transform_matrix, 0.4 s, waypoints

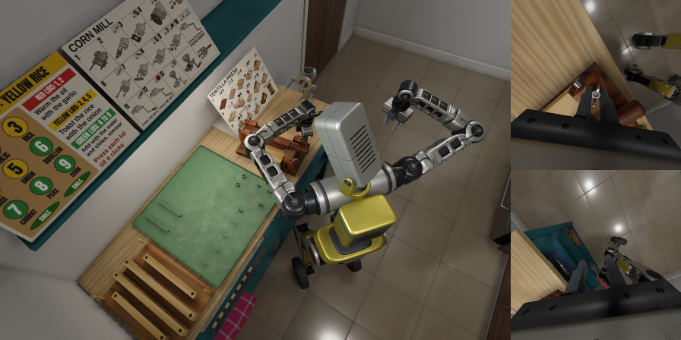R 310 -330 217, 0 1 -100, -91 -42 0, 34. L 444 19 113, -1 0 -100, -99 13 1, 15. Base. Camera -319 384 1279, 50 -6 -87, -28 -95 -9
right matrix: 0.419 -0.908 0.001 0.310 -0.908 -0.419 0.007 -0.330 -0.006 -0.004 -1.000 0.217; gripper: 0.034
left matrix: -0.125 -0.992 -0.007 0.444 -0.992 0.125 0.000 0.019 0.001 0.007 -1.000 0.113; gripper: 0.015
base: 0.000 0.000 0.000

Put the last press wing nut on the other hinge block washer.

right matrix: 0.419 -0.908 0.001 0.311 -0.908 -0.419 0.007 -0.329 -0.006 -0.003 -1.000 0.217
left matrix: -0.122 -0.993 -0.007 0.459 -0.993 0.122 0.000 0.029 0.001 0.007 -1.000 0.113; gripper: 0.050
